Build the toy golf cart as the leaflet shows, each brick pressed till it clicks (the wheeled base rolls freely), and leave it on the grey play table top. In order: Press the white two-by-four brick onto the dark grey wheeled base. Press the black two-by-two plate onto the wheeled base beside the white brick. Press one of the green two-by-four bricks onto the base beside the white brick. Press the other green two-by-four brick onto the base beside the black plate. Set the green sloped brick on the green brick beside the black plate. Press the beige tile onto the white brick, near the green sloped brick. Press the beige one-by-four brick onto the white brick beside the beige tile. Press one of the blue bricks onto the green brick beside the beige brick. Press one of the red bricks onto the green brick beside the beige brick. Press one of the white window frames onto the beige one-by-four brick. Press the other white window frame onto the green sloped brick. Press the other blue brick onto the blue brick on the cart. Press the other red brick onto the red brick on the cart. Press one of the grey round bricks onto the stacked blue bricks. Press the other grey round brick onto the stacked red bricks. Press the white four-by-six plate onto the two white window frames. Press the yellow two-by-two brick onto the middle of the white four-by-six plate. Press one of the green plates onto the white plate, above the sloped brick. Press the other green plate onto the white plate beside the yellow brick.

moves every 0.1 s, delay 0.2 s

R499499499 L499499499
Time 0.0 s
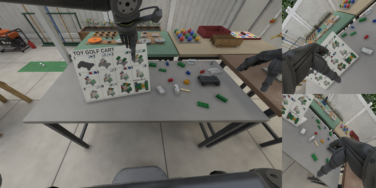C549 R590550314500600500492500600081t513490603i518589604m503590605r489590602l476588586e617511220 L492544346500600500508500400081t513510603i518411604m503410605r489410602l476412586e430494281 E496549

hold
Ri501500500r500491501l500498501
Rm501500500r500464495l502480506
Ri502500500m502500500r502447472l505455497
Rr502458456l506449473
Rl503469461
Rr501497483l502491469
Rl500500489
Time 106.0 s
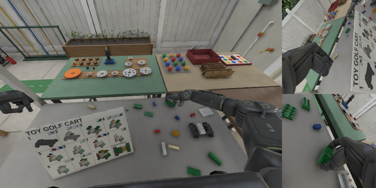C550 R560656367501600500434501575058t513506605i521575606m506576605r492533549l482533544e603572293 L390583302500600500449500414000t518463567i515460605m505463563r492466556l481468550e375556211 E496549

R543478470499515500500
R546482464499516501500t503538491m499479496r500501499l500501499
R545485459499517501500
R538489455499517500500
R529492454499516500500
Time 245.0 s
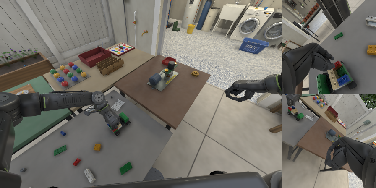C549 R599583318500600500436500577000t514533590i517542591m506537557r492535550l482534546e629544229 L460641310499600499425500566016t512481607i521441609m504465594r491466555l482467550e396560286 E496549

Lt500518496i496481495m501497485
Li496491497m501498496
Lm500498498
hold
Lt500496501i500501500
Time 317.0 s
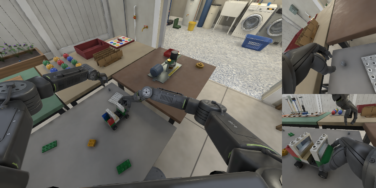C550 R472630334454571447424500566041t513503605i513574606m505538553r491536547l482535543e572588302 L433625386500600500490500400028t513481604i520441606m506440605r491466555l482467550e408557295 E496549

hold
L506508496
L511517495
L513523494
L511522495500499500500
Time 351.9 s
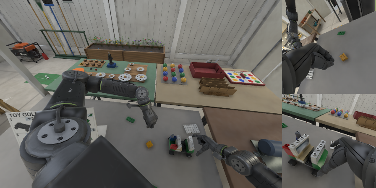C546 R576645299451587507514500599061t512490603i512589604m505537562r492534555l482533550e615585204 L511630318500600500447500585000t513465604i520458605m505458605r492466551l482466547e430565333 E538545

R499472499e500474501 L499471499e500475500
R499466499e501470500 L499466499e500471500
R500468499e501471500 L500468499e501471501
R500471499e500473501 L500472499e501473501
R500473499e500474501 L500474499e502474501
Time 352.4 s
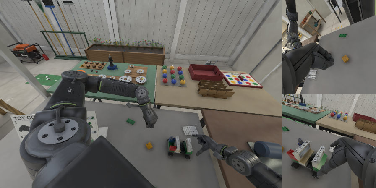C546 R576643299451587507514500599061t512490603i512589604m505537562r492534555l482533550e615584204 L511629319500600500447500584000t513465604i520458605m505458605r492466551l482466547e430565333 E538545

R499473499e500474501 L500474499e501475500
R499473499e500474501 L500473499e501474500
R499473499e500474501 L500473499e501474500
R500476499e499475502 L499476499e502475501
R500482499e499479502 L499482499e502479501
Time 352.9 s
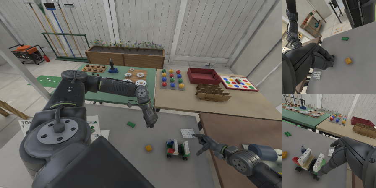C546 R576643299451587507514500599061t512490603i512589604m505537562r492534555l482533550e615584203 L511629318500600500447500584000t513465604i520458605m505458605r492466551l482466547e430565333 E538545

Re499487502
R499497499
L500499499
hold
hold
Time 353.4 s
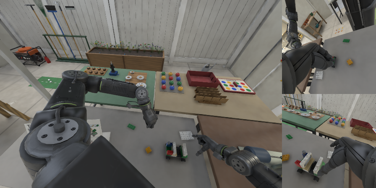C546 R576645299451587507514500599061t512490603i512589604m505537562r492534555l482533550e615585204 L511631319500600500447500584000t513465604i520458605m505458605r492466551l482466547e430565333 E538545

B500500501
B499500508
B496499518
B494499531
B492499542
B490498552
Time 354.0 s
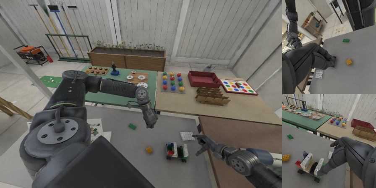C546 R576645298451587507514500599061t512490603i512589604m505537562r492534555l482533550e614584203 L511631318500600500447500585000t513465604i520458605m505458605r492466551l482466547e430565333 E538545

B488497561
B487497569
B486497574
B486497578
B485497581
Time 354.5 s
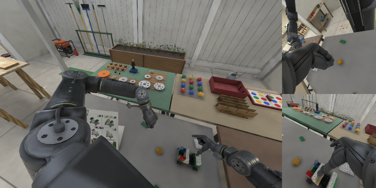C546 R576645299451587507514500599061t512490603i512589604m505537562r492534555l482533550e615585206 L511630318500600500447500585000t513465604i520458605m505458605r492466551l482466547e427565330 E538545

B485497582
B485497580
B486497576
B487497571
B488497565
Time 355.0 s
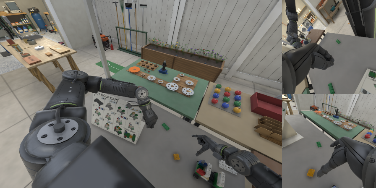C546 R576645299451587507514500599061t512490603i512589604m505537562r492534555l482533550e615585206 L511631318501600500447500584000t513465604i520458605m505458605r492466551l482466547e427565330 E538545

B489498557
B491498547
B493499536
B495499525
B498500513
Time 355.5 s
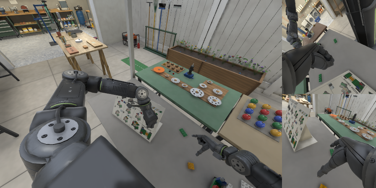C546 R576645299451587507514500599061t512490603i512589604m505537562r492534555l482533550e615585205 L511630319501600500447500584000t513465604i520458605m505458605r492466551l482466547e429565332 E538545

hold
hold
hold
hold
hold
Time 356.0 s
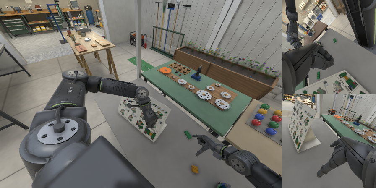C546 R576645299451587507514500599061t512490603i512589604m505537562r492534555l482533550e615585204 L511631319500600500447500585000t513465604i520458605m505458605r492466551l482466546e430565333 E538545

E498501
E484502
E460504
E430507
E399511
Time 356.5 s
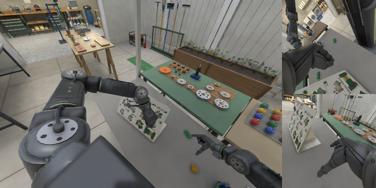C546 R574645301451587506511500599061t512490603i512589604m505537562r492534555l482533550e616584207 L508630319500600500444500583000t513465604i520458605m505458605r492466551l482466547e427565331 E536545

E372514
E351516
E338518
E333518
E336518
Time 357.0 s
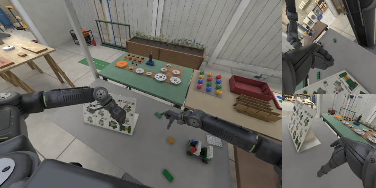C549 R522643330456587477454500589061t512490603i512589604m505537562r492534555l482533550e608583276 L457629308500600501407500537000t513465604i520458605m505458605r492466551l482466547e383564273 E502549

E348516
E368514
E395511
E428508
hold
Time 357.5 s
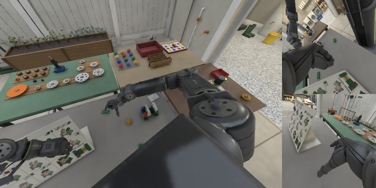C555 R439642312489587452403500522061t512490603i512589604m505537562r492534555l482533550e536581343 L413627249500600500411500454000t513465604i520458605m505458605r492466551l482466547e392562170 E453554

hold
hold
hold
hold
hold
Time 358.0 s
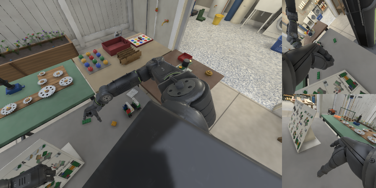C556 R428641303496587450400500509061t512490603i512589604m505537562r492534555l482533550e521581347 L412627237500600500419500442000t513465604i520458605m505458605r492466551l482466547e402562155 E445555

hold
B499500500
B495501499
B488502497
B480503495
B473503493
B466504491
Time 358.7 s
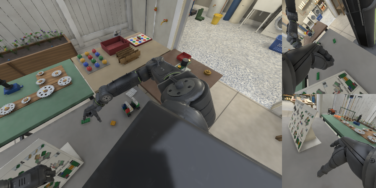C556 R429642302496587450400500509061t512490603i512589604m505537562r492534555l482533550e522581346 L412627236500600500418500442000t513465604i520458605m505458605r492466551l482466547e403562154 E445555

B460506490
B454507489
B449507487
B443508485
B439509484
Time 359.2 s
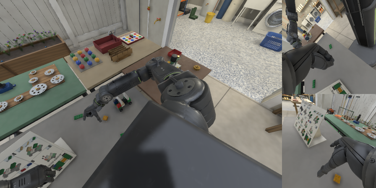C556 R429641303496587450400500509061t512490603i512589604m505537562r492534555l482533550e519581348 L412627236500600500419500442000t513465604i520458605m505458605r492466551l482466547e401562156 E445555

B435510484
B431510483
B428510482
B427510481
B427511481
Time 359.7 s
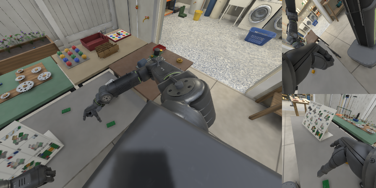C556 R428641303496587450400500509061t512490603i512589604m505537562r492534555l482533550e521581346 L412627236500600500419500442000t513465604i520458605m505458605r492466551l482466547e402562155 E445555

B426511481
B426511482
B427511482
B429511482
B432510482
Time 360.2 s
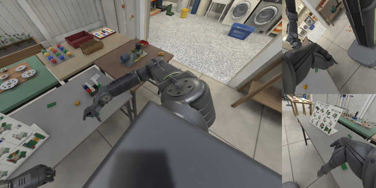C556 R428641303496587450400500509061t512490603i512589604m505537562r492534555l482533550e520581347 L412627237500600500419500442000t513465604i520458605m505458605r492466551l482466547e401562155 E445555

B435509484
B439509485
B443508486
B448507487
B454506488
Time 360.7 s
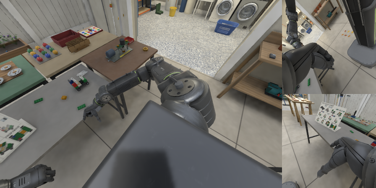C556 R428641303496587451400500509061t512490603i512589604m505537562r492534555l482533550e517581349 L411627237500600500419500442000t513465604i520458605m505458605r492466551l482466547e399562157 E445555

B460506490
B467505491
B474504493
B481502495
B488501497
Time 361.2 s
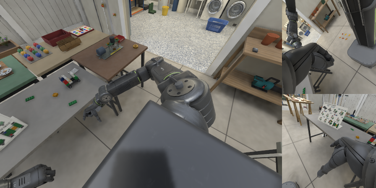C556 R427641303496587451400500509061t512490603i512589604m505537562r492534555l482533550e519581348 L411627237500600501419500442000t513465604i520458605m505458605r492466551l482466547e400562157 E445555

B494501499
hold
hold
hold
hold
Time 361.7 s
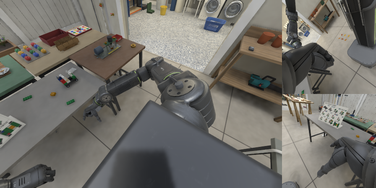C556 R428642303496587450400500509061t512490603i512589604m505537562r492534555l482533550e521581346 L412627237500600500419500442000t513465604i520458605m505458605r492466551l482466547e402562155 E445555

hold
E507499
E529496
E562492
E596488
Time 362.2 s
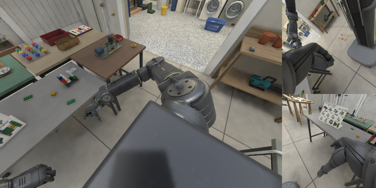C555 R430641305494587451401500512061t512490603i512589604m505537562r492534555l482533550e524581346 L412627239500600500417500445000t513465604i520458605m505458605r492466551l482466547e399562158 E447555

E623484
E637482
E637482
E621485
E592489
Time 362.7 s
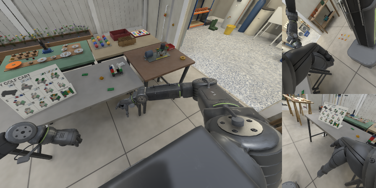C551 R484643331467587463425500566061t512490603i512589604m505537562r492534555l482533550e585583312 L432629287500600501400500501000t513465604i520458605m505458605r492466551l482466547e376563228 E481550

E555493
hold
hold
hold
hold
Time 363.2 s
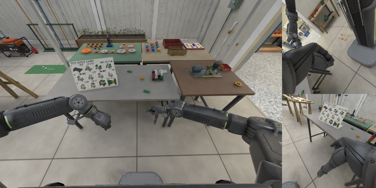C549 R517644331457587475450500586061t512490603i512589604m505537562r492534555l482533550e606583280 L454629306500600501406500533000t513465604i520458605m505458605r492466551l482466547e381564268 E500548

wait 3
R500501499 L500501499
R500504499e499505501 L500504499e501505501
R500509499e499510501 L500509499e501510501
R500513499e500514501 L501513499e501515501
R500516499e500518501 L501516499e501518501
R500520499e500521501 L501520499e500522501
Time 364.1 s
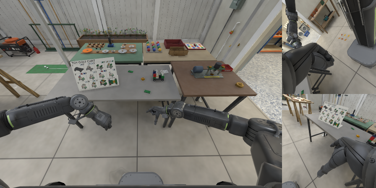C549 R517644331457587475450500587061t512490603i512589604m505537562r492534555l482533550e606584280 L454630306500600501406500533000t513465604i520458605m505458605r492466551l482466547e381565268 E500548

R501524499e500525500 L500524499e500525501
R501527499e499527500 L500528499e501528501
R500530499e498528500 L500531499e501528501
R500530499e498527501 L500530499e501528501
R500529498e498527501 L500528499e501527501
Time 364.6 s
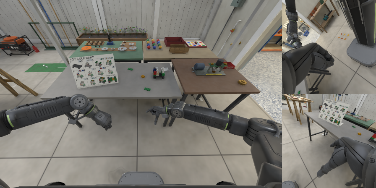C549 R517644331457587475450500587061t512490603i512589604m505537562r492534555l482533550e606585280 L454630306500600501406500533000t513465604i520458605m505458605r492466551l482466547e381566268 E500548

R500526499e499526500 L500526499e501526501
R500523499e499525500 L501523499e501524501
R500521499e500523501 L501522499e500523501
R501524499e500525501 L501524499e500525501
R501526499e500527501 L500526499e500527501
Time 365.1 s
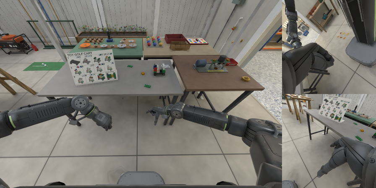C549 R517646331457587475450500586061t512490603i512589604m505537562r492534555l482533550e606584280 L454631306500600501406500533000t513465604i520458605m505458605r492466551l482466547e382565268 E500548

R500528499e499528501 L500527499e500529500
R500526499e499527501 L500526499e500527500
R500526499e499527501 L500526499e501527501
R500525499e500527500 L500525499e500526501
R500526499e499527500 L500526499e500528501
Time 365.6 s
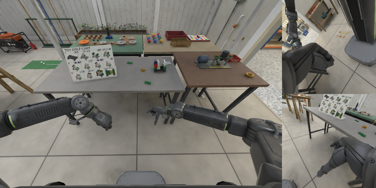C549 R517645331457587475450500586061t512490603i512589604m505537562r492534555l482533550e606585280 L454631306500600501406500533000t513465604i520458605m505458605r492466551l482466547e382566268 E500548

R500526499e499526501 L501526499e501527501
R500525499e499525501 L501525499e501526501
R500524499e499525501 L501525499e501525501
R500524499e500525500 L500524499e500525501
R500524499e500526500 L500524499e500526500
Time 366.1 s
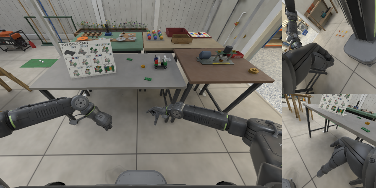C549 R517646331457587475450500587061t512490603i512589604m505537562r492534555l482533550e606584280 L454631306500600501406500533000t513465604i520458605m505458605r492466551l482466546e382565268 E500548

R500526499e499526501 L500526499e500526500
R501524499e500525501 L500524499e500525501
R501525499e500526501 L500525499e500526501
R501526499e500527500 L500526499e500528501
R500527499e499528500 L500528499e501529501
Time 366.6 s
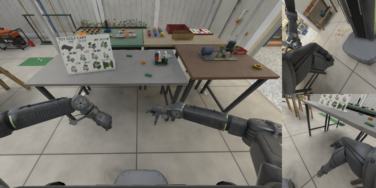C549 R517645331457587475450500587061t512490603i512589604m505537562r492534555l482533550e606584280 L454631306500600501406500533000t513465604i520458605m505458605r492466551l482466547e382565268 E500548

R500526499e499527501 L500526499e501527501
R500526499e499527501 L501525499e501527501
R500526499e499527501 L501525499e500527501
R500527499e499528501 L500527499e501528501
R500527499e499528501 L500527499e500528501
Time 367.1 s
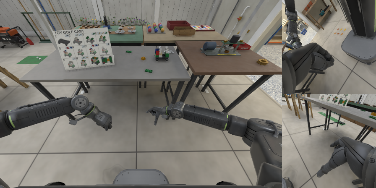C549 R517645331457587475450500586061t512490603i512589604m505537562r492534555l482533550e606584280 L454631306500600501406500533000t513465604i520458605m505458605r492466551l482466547e382565268 E500548

R500527499e499528501 L500527499e500528501
R500528499e499528500 L500528499e501529501
R500526499e499527500 L500526499e501527501
R500524500e499526500 L500525499e501526501
R500523500e499525501 L501524500e501525501
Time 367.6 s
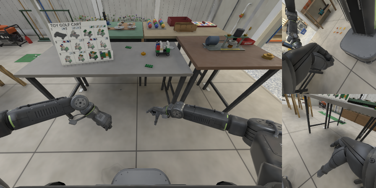C549 R517646331457587475450500587061t512490603i512589604m505537562r492534555l482533550e606584280 L454631306500600500406500533000t513465604i520458605m505458605r492466551l482466547e382565268 E500548

R500524499e500524501 L501524500e501525501
R500525499e500525501 L500524500e500525501
R500524499e500525501 L500523499e500526500
R500521499e501525500 L500521499e500525500
R500517499e501522500 L500518499e500522500
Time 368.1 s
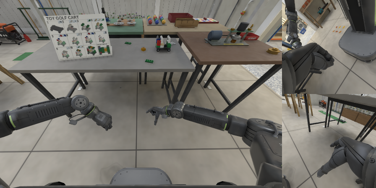C549 R517645331457587475450500586061t512490603i512589604m505537562r492534555l482533550e606585281 L454631306500600501406500533000t513465604i520458605m505458605r492466551l482466547e382566268 E500548

R500513499e501517500 L500514499e500517500
R500510500e500511501 L500510499e500511501
Le501505502
hold
hold
